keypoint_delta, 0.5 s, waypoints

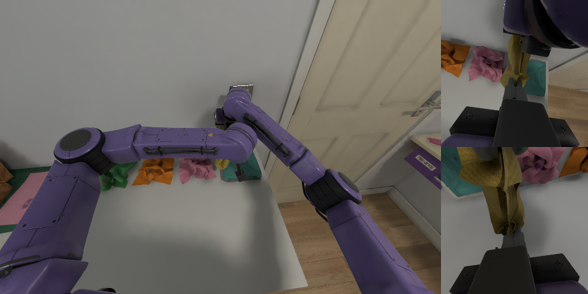R 8 428 546, -21 81 55, -97 -12 -20, 4. L 23 428 406, -8 77 63, 99 0 12, 4. Base. Head 6 46. Camera 1453, 0 72 70, 100 0 0

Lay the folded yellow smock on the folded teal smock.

R616604519456495490467491488 L595601511496499500505499501 B500500500
